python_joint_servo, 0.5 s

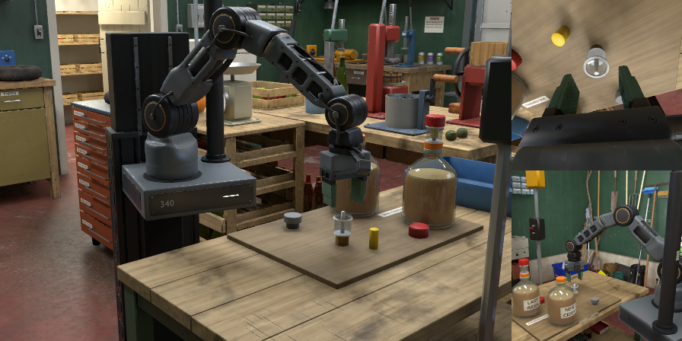R joints -30 39 87 0 54 30, 508 260 121, 0 1 -100, 0 -100 -1, 59. Torso joints 492. Camera 1564 -403 497, -89 38 -25, 40 92 0
arm.servo_j([-0.524, 0.677, 1.522, 0.007, 0.939, 0.517])
arm.gripper.move(0.059)
torso.move(0.492)

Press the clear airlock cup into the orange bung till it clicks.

arm.servo_j([-0.525, 0.699, 1.527, 0.004, 0.911, 0.520])
